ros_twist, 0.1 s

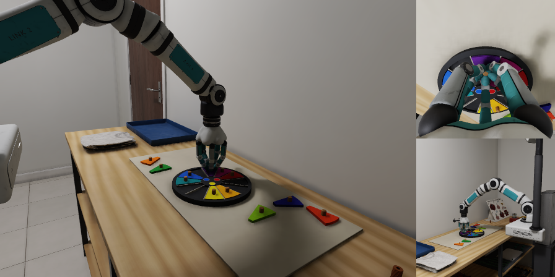R 701 73 43, 1 1 -100, 12 -99 -1, 8, tips 0 -12 147, 11 -4 147, 7 9 147, -7 10 147, -11 -4 148. Base. Camera 244 -625 386, 52 81 -28, 85 -53 3

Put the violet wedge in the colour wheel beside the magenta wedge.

twist: {linear: {x: 0.000, y: 0.000, z: -0.004}, angular: {x: -0.03, y: 0.02, z: 0.00}}
gripper: {position: 0.000}
thumb: {thumb_x: 0.000, thumb_y: 0.000, thumb_z: 0.000}
index: {index_x: 0.000, index_y: 0.000, index_z: 0.000}
middle: {middle_x: 0.000, middle_y: 0.000, middle_z: 0.000}
ring: {ring_x: 0.000, ring_y: 0.000, ring_z: 0.000}
little: {little_x: 0.000, little_y: 0.000, little_z: 0.000}
cmd_vel: {linear: {x: 0.000, y: 0.000}, angular: {z: 0.00}}
